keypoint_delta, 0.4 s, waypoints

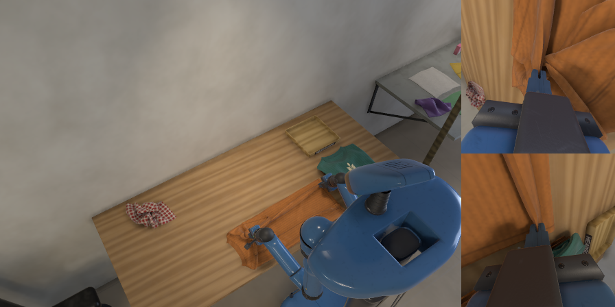R 476 1906 1337, -28 85 45, -46 -53 71, 4. L 52 1893 1008, -29 84 46, 45 55 -71, 3. Base. Camera 2741, -2 77 64, 100 3 0

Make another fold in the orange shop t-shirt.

R503511493495495509500498502 L506519492498500500495494505 B500500500
